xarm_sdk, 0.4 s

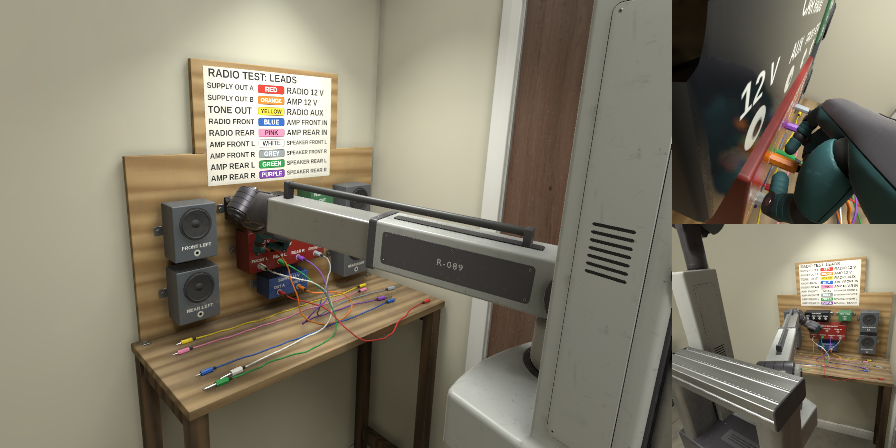R 821 196 1051, 43 0 -90, 18 -98 9, 6, tips 17 29 104, 18 66 105, 7 33 79, -8 30 71, -18 30 64. Base. Camera -273 644 1419, 83 -50 -24, -51 -86 2
arm.set_servo_cartesian([820.6, 196.4, 1050.5, 174.5, -25.2, 12.8])
arm.set_gripper_position(54)
arm.move_thumb(16.9, 28.9, 104.4)
arm.move_index(17.7, 66.2, 105.1)
arm.move_middle(6.9, 33.3, 79.1)
arm.move_ring(-8.3, 29.6, 71.2)
arm.move_little(-18.0, 30.2, 63.5)
base.move(0.0, 0.0, 0.0)

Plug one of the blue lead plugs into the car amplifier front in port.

arm.set_servo_cartesian([807.2, 190.9, 1066.7, 174.8, -25.5, 11.6])
arm.set_gripper_position(41)
arm.move_thumb(17.7, 30.5, 103.9)
arm.move_index(17.4, 66.0, 105.0)
arm.move_middle(6.0, 35.1, 86.1)
arm.move_ring(-8.3, 31.6, 77.2)
arm.move_little(-17.9, 32.5, 70.2)
base.move(0.2, 0.1, 0.0)
